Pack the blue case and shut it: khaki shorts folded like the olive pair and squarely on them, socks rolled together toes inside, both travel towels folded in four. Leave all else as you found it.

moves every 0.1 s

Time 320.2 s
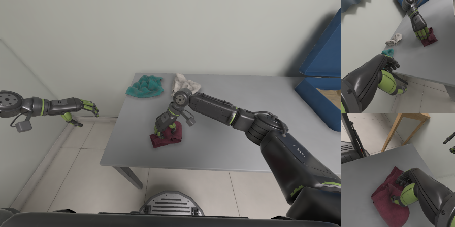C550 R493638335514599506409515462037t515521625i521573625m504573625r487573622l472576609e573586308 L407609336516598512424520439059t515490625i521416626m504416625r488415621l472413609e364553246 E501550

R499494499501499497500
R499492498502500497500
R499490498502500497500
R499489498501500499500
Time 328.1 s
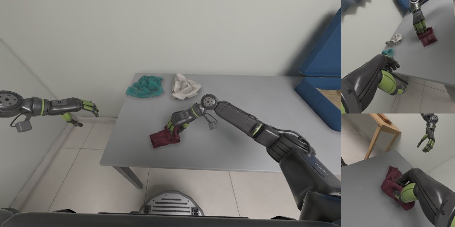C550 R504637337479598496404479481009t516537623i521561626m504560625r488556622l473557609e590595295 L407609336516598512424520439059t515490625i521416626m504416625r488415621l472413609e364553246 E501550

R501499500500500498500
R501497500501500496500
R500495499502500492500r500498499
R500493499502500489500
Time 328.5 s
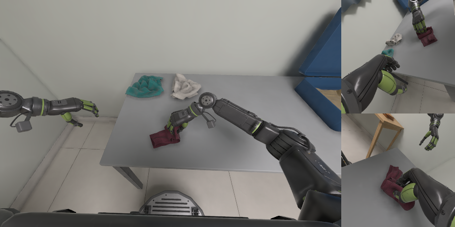C550 R504636337488599498403488480008t515537623i520561626m504560625r488556622l473556609e589593297 L407609336516598512424520439059t515490625i521416626m504416625r488415621l472413609e364553246 E501550

R501492499503499487500
R502491500503499486500i500490497
R501492500503499486500m500495498
R501494499503499486500t501515495i500490497
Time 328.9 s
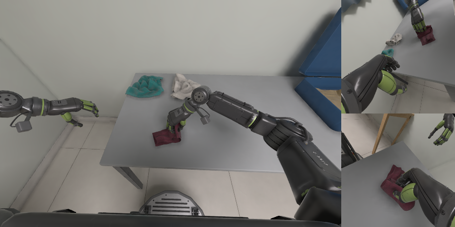C550 R505633337506600501402506479008t516537624i521561626m504560625r488555622l473556609e586587302 L407609336516598512424520439059t515490625i521416626m504416625r488415621l472413609e364553246 E501550

R501495499503499486500
R501494499503499487500
R502495499503499487500r500498500l500499500
R502496499503499487500t501516494
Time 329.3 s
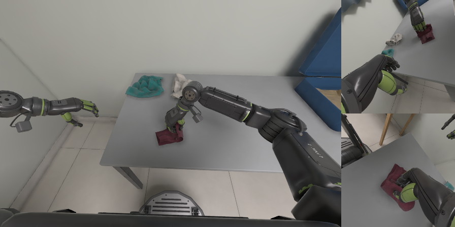C550 R506631338528596507407529479008t516536624i521560625m504559625r487555622l472556609e581581307 L407609336516598512424520439059t515490625i521416626m504416625r488415621l472413609e364553246 E501550

R502496500503499487500m501495498
R501497499503499486500
R500498499503499486500
R500499499504499487500
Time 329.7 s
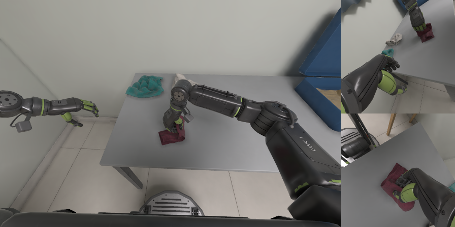C550 R507630338545589510414546479008t516536624i521560625m504559625r487554622l472555609e574577311 L407609336516598512424520439059t515490625i521416626m504416625r488415621l472413609e364553246 E501550

R501500499504499487500i499490497
R501501498504499487500
R500501499504499486500
R500500499503499486500
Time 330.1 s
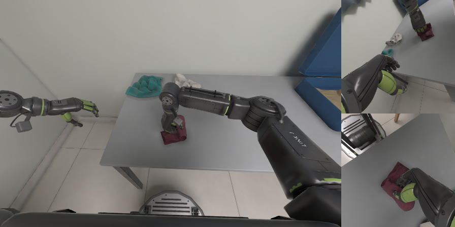C550 R508630338564575517427566481008t516536624i521559626m504558625r487554622l472555609e566574314 L407609336516598512424520439059t515490625i521416626m504416625r488415621l472413609e364553246 E501550

R500500498503499487500e479492505
R500501499504499487500
R500501499504499487500
R500501499504499486500
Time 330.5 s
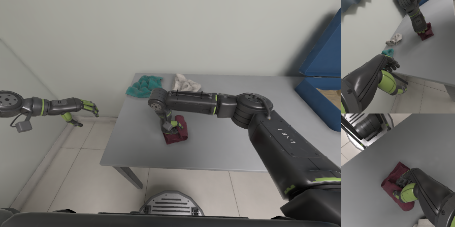C550 R508630338575563521440578484007t516536624i520559626m504558625r487554622l472555609e557572315 L407609336516598512424520439059t515490625i521416626m504416625r488415621l472413609e364553246 E501550

R500500499503499488500
R500500498502499491500
R501500499502500494500
hold
